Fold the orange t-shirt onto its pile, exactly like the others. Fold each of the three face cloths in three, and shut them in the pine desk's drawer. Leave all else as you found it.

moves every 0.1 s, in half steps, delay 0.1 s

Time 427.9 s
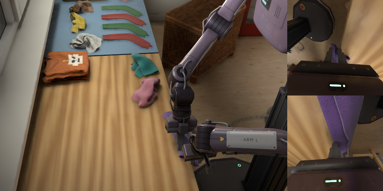C541 R543738449502594466599503514000e580653537 L557739435503595531401508485017e609640375

L519536515
hold
R499506501
L526536516505502490490
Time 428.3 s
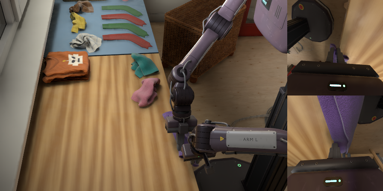C541 R543738449502594465599503514000e580653537 L556739435502595531401507485010e608640375

R500504503
hold
hold
hold
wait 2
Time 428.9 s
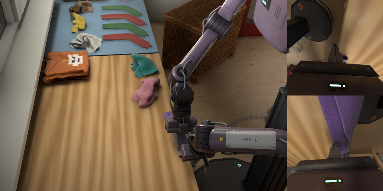C541 R543738449502594465599503514000e580653537 L555739435502595531401507485002e608640375

hold
L526526514
L520516509
L513508505
L510500502
L508498500
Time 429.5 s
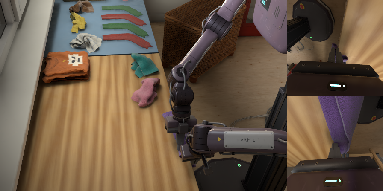C541 R543738449502594465599503514000e580653538 L555739435504595532402510485002e607640375

L504496499
L500494500
hold
hold
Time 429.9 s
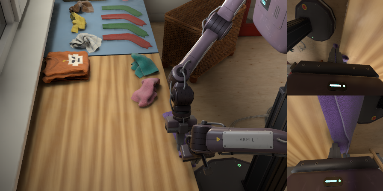C541 R543738449502594465599503514000e580653538 L556738435507594533402512486002e607640375

R500506503
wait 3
L500502500
hold
hold
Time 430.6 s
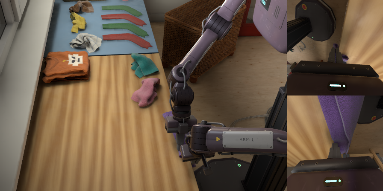C541 R543738449502594465599503514000e580653537 L556738435507594533402512486002e607640375

hold
L504500502499500501500
L507500502498500504500
L510500502500500506500
L511500503498500507500
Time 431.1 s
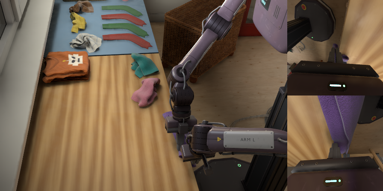C541 R543738449502594465599503514000e580653537 L556739435505595532402510486002e608640375

L510502505498500507500
R500504503 L510502505498500507500
L507500502498500510500
L507500502498500510510
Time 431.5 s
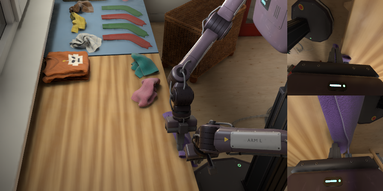C541 R543738449502594465599503514000e580653537 L558739435500595531401505486002e611639373

L506502503498500507507
L503504503500500503514
hold
L501504504
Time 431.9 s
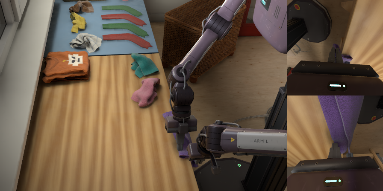C541 R543738449502594465599503514000e580653537 L559740435496595530401500486004e614638372

L501504504
L503506503
L501504501
L500504503
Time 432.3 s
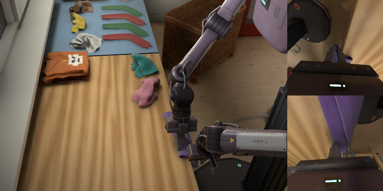C541 R543738449502594465599503514000e580653537 L559740436496595531401500486016e614639372

L500504503
L501506504
L501506504
L501504504
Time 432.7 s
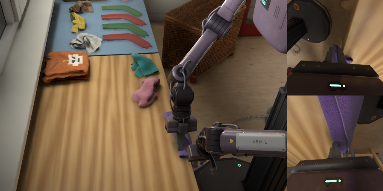C541 R543738449502594465599503514000e580653537 L559742436496595531401500486016e614640373

L500502503
hold
hold
hold
hold
